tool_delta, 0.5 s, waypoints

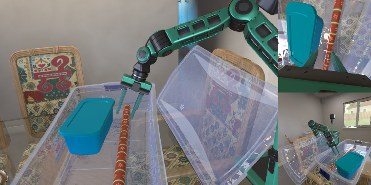R -97 532 1006, -41 90 -12, 91 41 0, 56. Camera 655, -3 40 92, 100 6 0

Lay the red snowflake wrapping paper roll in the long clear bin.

R497485391500500500500
